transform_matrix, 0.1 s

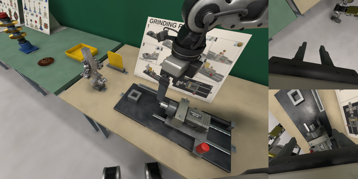R 339 -150 174, 0 0 -100, 64 -77 0, 110. L 361 409 299, 0 0 -100, -98 -18 0, 40. Base. Head -5 50. Camera 116 -7 440, 64 -6 -77, -9 -100 0
right matrix: 0.770 0.639 0.003 0.339 0.639 -0.770 -0.001 -0.150 0.001 0.003 -1.000 0.174; gripper: 0.110
left matrix: 0.175 -0.985 -0.004 0.361 -0.985 -0.175 -0.004 0.409 0.003 0.004 -1.000 0.299; gripper: 0.040
base: 0.000 0.000 0.000
head: -0.093 0.872

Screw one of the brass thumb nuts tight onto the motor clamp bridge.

right matrix: 0.769 0.639 0.002 0.339 0.639 -0.769 -0.002 -0.151 0.000 0.003 -1.000 0.174
left matrix: 0.175 -0.985 -0.002 0.361 -0.985 -0.175 -0.004 0.409 0.004 0.002 -1.000 0.299
base: 0.009 -0.001 -0.121
head: -0.090 0.872
